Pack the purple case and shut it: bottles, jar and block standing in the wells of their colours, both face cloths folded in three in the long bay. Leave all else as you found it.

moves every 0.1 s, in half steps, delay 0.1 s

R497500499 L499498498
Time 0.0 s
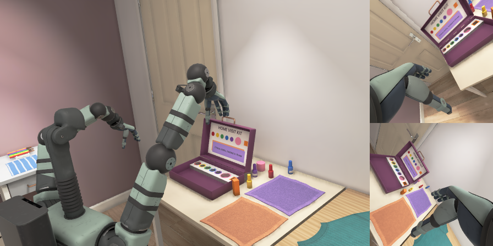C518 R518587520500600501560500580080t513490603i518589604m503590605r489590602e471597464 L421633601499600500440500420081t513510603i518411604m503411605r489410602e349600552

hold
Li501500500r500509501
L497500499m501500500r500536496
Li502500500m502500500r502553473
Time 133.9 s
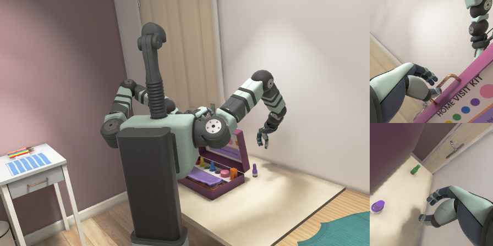C518 R582666631499600500465500594034t513516604i520563605m505563605r492534555e570568567 L521622628556570543444571457015t513475604i520447605m505447605r491466556e423571624

R402518579502470499500 L497468497
R404518579500470500500 L499498496
R402516579500470500500 L499516496
R403514577500470500500
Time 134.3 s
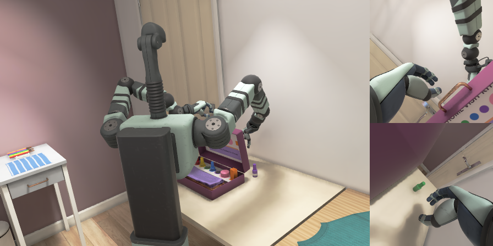C518 R562670649500600500445500583034t513516604i520563605m505563605r492534555e561575581 L520616628556571543445571456014t513474604i520447605m505447605r491466556e422569623

R414510565502476499500
R439510544502484499500
R463508523502490499500
R485502507
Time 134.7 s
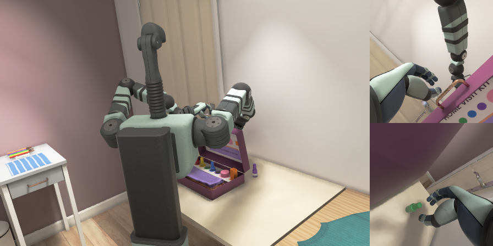C518 R544673663500600500431500572034t513516604i520563605m505563605r492534555e553584591 L520618628556571543445571456014t513474604i520447605m505447605r491466556e422569623

hold
R499498498500500500500
hold
hold
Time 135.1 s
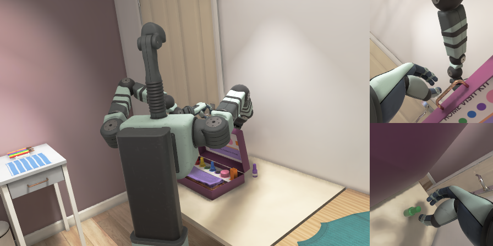C518 R543674664500600500429500571034t513516604i520563605m505563605r492534555e552586592 L520618628556571543444571456014t513474604i520447605m505447605r491466556e422569623

R496516499500490500500t500504500i500497500m500496500
R493534498501482502500t500502500i500499500m500499500
R495544497501486502500t500507499i500497500m500497499r500500499
R497542499t500502500m500498500r499500500
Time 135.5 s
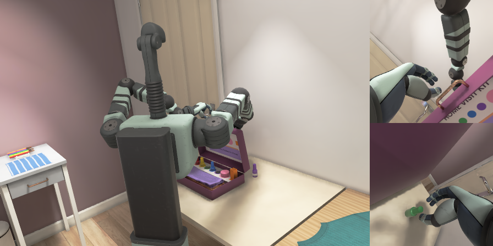C518 R542679664500600500424500565030t513518604i520561605m505561605r492534555e552593593 L520618628556571543444571456014t513474604i520447605m505447605r491466556e422569623

R497536497t500502500i500499500m500498500
R497524497t501507498i500496499m500496499r500500499
R497512497t500501500i500499500m500499500r501500500
Rt500504500i500498500m500498500r500500499
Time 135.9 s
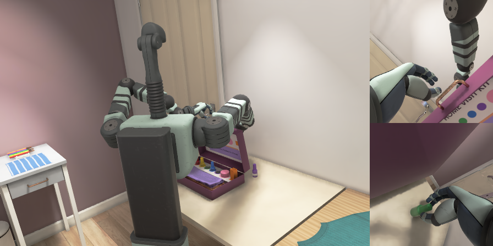C518 R542686664499600500423500564023t513522604i520559605m505558605r491534555e552598594 L520618628556571543444571456014t513474604i520447605m505447605r491466556e422569623

Rt499496501i500501501m500501501r500500501
Rt500498500i500500501m500499500
Rt500502500i500496500m500496500
Ri500494499m500495500
Ri500493499m500495500
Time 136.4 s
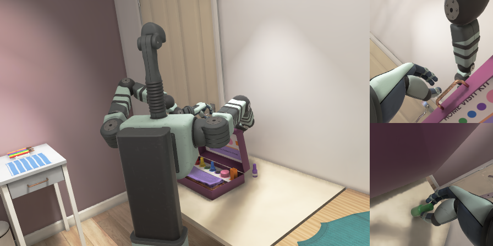C518 R542686664499600500423500564021t513523604i520557606m505556605r492534556e552599594 L520618628556571543444571456014t513474604i520447605m505447605r491466556e422569623

Rt500503500i500495500m500495500
Ri500496500m500495500
Rt500498500i500501500m500495500
Rt500504499i499499499m500499499r500500499
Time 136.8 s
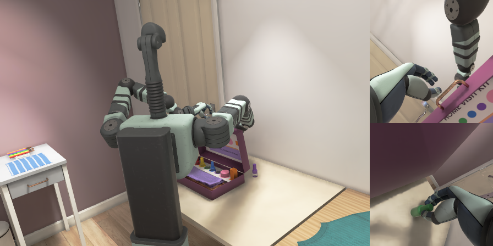C518 R542686664499600500423500564012t513525604i520550605m505550606r492534556e552599594 L520618628556571543444571456014t513474604i520447605m505447605r491466556e422569623

Rt501511497i499496499m500497498r500500498
Rr500500497
Rt500507498
Rt500508498r500500498
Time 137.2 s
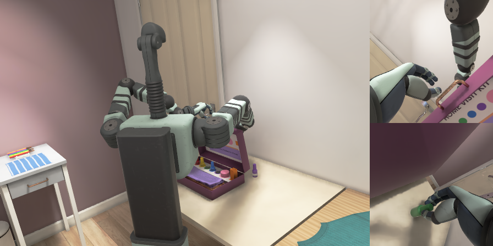C518 R542686664499600500423500564010t513527604i520550605m506550605r492534554e552599594 L520618628556571543444571456014t513474604i520447605m505447605r491466556e422569623

Ri499496498m499496498r500500498
Rt500510497i499494498m499495498r500500498
Rr500500498
Rt501510497r500500498
Rt501511497m500495498r500500498
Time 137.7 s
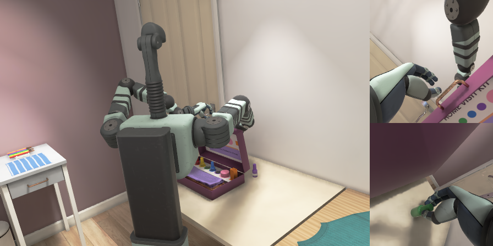C518 R542686664499600500423500564010t513527604i520550605m505549605r492534550e552599594 L520618628556571543444571456014t513474604i520447605m505447605r491466556e422569623

Rr500501498
hold
Ri499494498r500501499 L499496498t500502500i500498500m500498500
Rt501512496r500501499 L507486508500504500500t500505500i500495500m500495500
R499494498m500494497 L517470524499508503500t500505500e465500503
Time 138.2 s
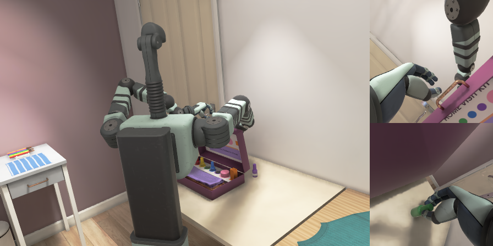C518 R542686664499600500423500564010t513527604i520550605m505549605r492535548e552599594 L520617628556571543444571457016t513475604i520446605m505446605r491466556e422569623

R497472499r500501499 L529452541497514503500
R494446502i499493498 L539436554497518503500
R482416508500498500500t501513496 L544424561499518503500
R466396518499496498500 L544420563499516504500
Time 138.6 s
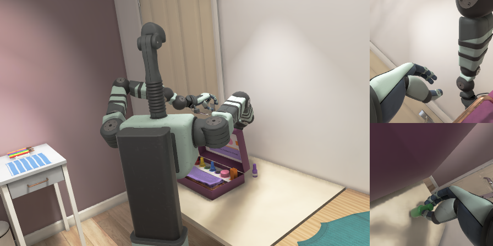C518 R541679665499600500423500564009t513527604i520550605m505549605r492536547e552594594 L528607638558573536438568461024t513479604i520442605m505442606r491466556e416568623

R446394533499494498500 L545420565497516505500
R430410543500492500500 L544424563497514505500
R414426552500494500500 L543426564497512505500e549500494
R404442553500496500500 L541428558497510505500
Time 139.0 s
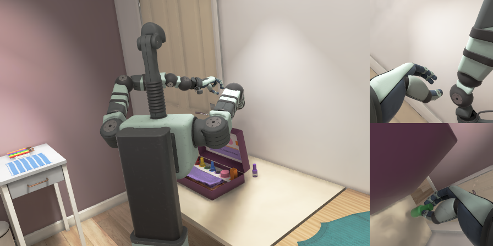C518 R529658673500600500420500561009t513527604i520549605m505549605r492536547e546584594 L538590652559576528431565468024t513479604i520442605m505442606r491466556e420565621

R397458552 L530444545499508503500
R395470546 L520458527501506502500
R394482536500506500500 L506480513
R391490526500510500500 L499492503
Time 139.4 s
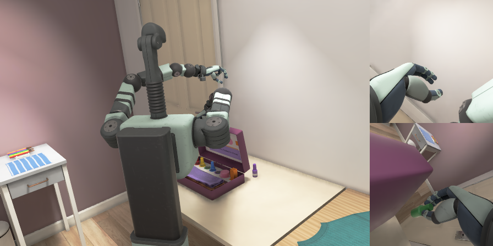C518 R507650684500600500420500560009t513527604i520549605m505549605r492536547e533589600 L544580661558578524428563471024t513479604i520442605m505442606r491466556e430565619

R384498514500516500500 L497498499
R383506497500522500500
R403508474502526499500
R428508455502526499500
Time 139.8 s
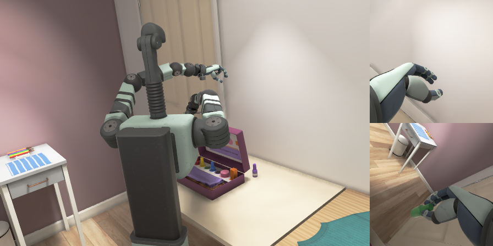C518 R483651686500600499429501570009t513527604i520549605m505549605r492536547e518590602 L544579662558578524428563471024t513479604i520442605m505442606r491466556e430564619

R456508437500528500500e478426473
R474510422500532500500e496426470
R498512408500536500500e514428466
R516514397500538500500t502513496i498492497e521436463
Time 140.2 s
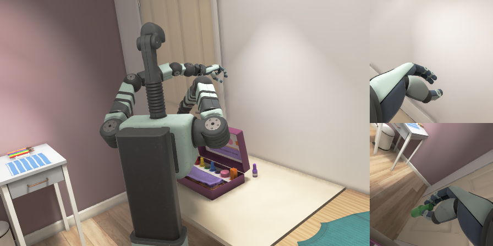C518 R474653670500600500450500586009t513527604i520549605m505549605r492536547e513568593 L544579661558578524428563471024t513479604i520442605m505442606r491466556e430564619

R533514396500540500500e520444464
R545516401499540498500e514454468
R552518402499540498500
R558518402499540498500
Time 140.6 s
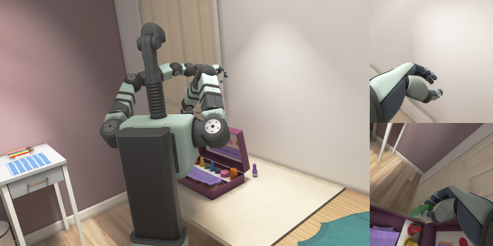C518 R482656651500600500474500597009t513527604i520549605m505549605r492536547e516559587 L544579661558578524428563471024t513479604i520442605m505442606r491466556e430565619

R566518402497542499500
R572518400498544501500
R572518400500544500500
R570518407499540498500
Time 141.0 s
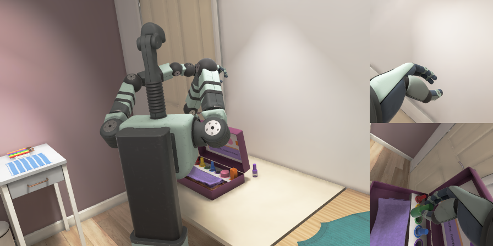C518 R497660631500600500506500600009t513527604i520549605m505549605r492536547e518552581 L544579661558578524428563471024t513479604i520442605m505442606r491466556e431565619

R557514424499534498500
R539510447500524500500
R520506472500512500500
hold
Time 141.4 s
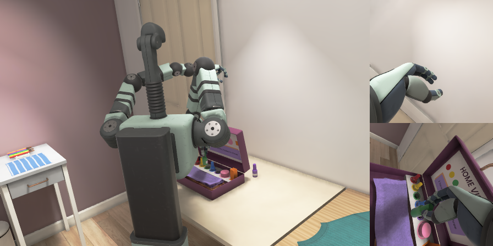C518 R508663616500600501527500596009t513527604i520549605m505549605r492536547e514550579 L544579661558578524428563471024t513479604i520442605m505442606r491466556e431565619

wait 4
L499498496
R499498498
L501500497
hold
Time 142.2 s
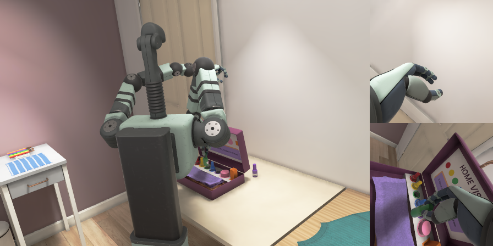C518 R508663616500600500527500596009t513527604i520549605m505549605r492536547e514550579 L544579661558578524428563471024t513479604i520442605m505442606r491466556e431565619

hold
hold
B496501500
B486505500
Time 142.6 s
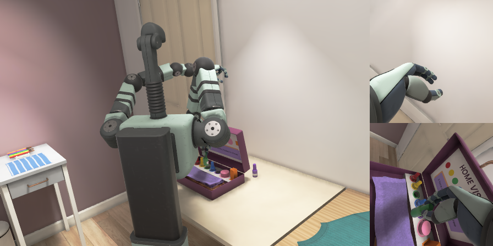C518 R508663616500600500527500596009t513527604i520549605m505549605r492536547e514550579 L544580661558578524428563471024t513479604i520442605m505442606r491466556e431565619

B471510500
B458514501
B450517501
B447518501
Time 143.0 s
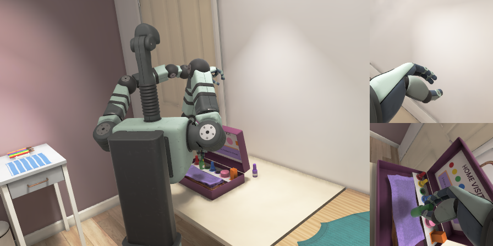C518 R500664605500600500527500596009t513527604i520549605m505549605r492536547e507550569 L537580650558578524428563471024t513479604i520442605m505442606r491466556e424564609

Rm500495498 B449517501
B457514501
R506504506498502501500 B469510500
L506504506 B485505500
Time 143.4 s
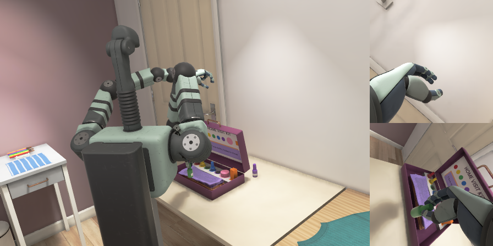C518 R486663586500600500527499596009t513527604i520549605m506549605r492536547e495550551 L522579631558577524428563471024t513479604i520442605m505442606r491466556e411565591

hold
hold
hold
hold
